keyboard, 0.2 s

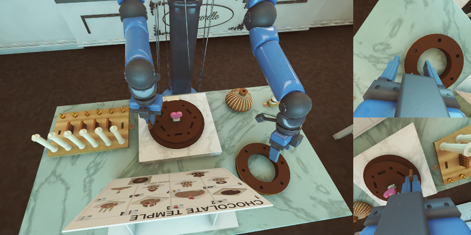R -92 527 322, -1 100 0, -99 -1 11, 7. L 386 596 226, 21 94 -27, -79 0 -61, 66. Base. Camera 635, 0 85 53, 100 -1 0

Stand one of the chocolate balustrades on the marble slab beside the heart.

R> d46 r8 s6 e5 x1
